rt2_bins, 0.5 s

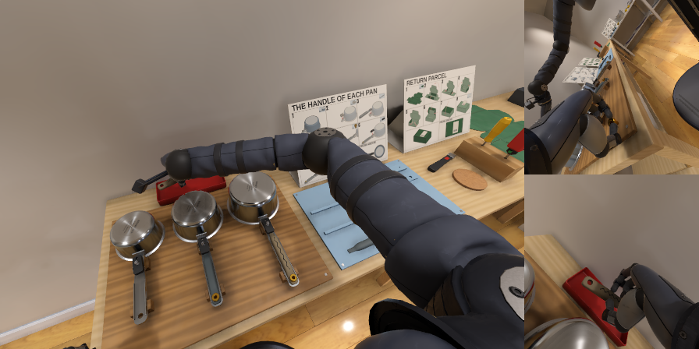R 665 28 897, 24 -3 -97, 94 25 22, 7, tips 18 31 107, 18 60 109, 7 45 63, -10 42 56, -22 42 51. L 274 252 822, 30 -30 -91, 1 95 -31, 5, tips 19 -32 107, 18 -59 108, 7 -45 63, -10 -42 56, -22 -42 50. Base. Head -23 46. Camera 124 -31 1401, 64 -27 -72, -39 -92 0

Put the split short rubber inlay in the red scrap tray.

0 174 104 86 127 118 77 255 128 128 128 128 128 128 128 128 128 128 128 128 128 128 128 128 128 128 128 128 128 255 128 128 128 128 128 128 128 128 128 128 128 128 128 128 128 128 128 128 128 128
